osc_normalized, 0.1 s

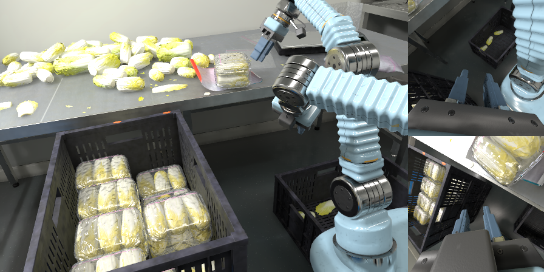R 159 -641 967, 54 -12 -83, -72 -58 -38, 30. L 218 -300 896, -38 -53 -76, -54 79 -29, 32. Camera 609 286 1284, -21 -83 -52, -95 29 -7

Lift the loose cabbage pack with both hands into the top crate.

[0.015, -0.087, 0.017, 0.023, -0.070, -0.091, 0.36, -0.013, -0.097, -0.007, -0.047, 0.050, 0.047, 0.32]
